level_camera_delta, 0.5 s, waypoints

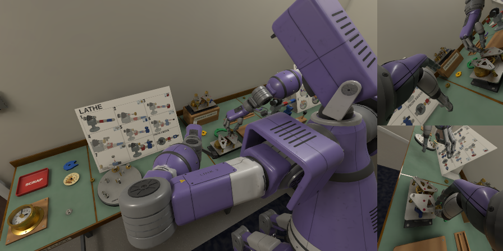R 223 637 680, 0 100 0, -100 0 2, 9, tips 14 35 124, 24 59 125, 6 58 125, -10 42 56. L 32 593 572, -2 89 46, -10 45 -89, 96, tips 15 12 123, 24 -105 124, 6 -106 125, -10 -40 66. Base. Camera 713, 0 67 74, 100 0 0

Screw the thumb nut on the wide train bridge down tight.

R499500499500609500491t502516494i498491497m500492497r500500500 L500500500t500500500i500500500m499500500r500500500
